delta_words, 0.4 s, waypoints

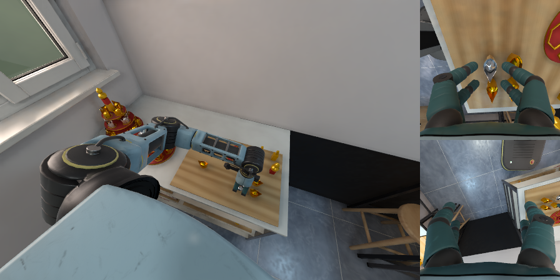R 443 333 -91, 0 100 1, -81 0 59, 112, tips 19 -66 131, 19 66 131, -19 66 131, -19 -66 131. L 139 617 229, 0 100 0, 43 0 90, 39, tips 19 27 131, 19 -28 131, -19 -28 131, -19 28 131. Base. Head 36 52. Camera 1453, 0 79 62, 100 0 0

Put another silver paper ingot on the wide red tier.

R right 0t500500500i500500500m500500500r500500500 L down 38 away 1 tipaway 0 close 21t500489499i500512499m500512499r500488499 B500500500 E500500
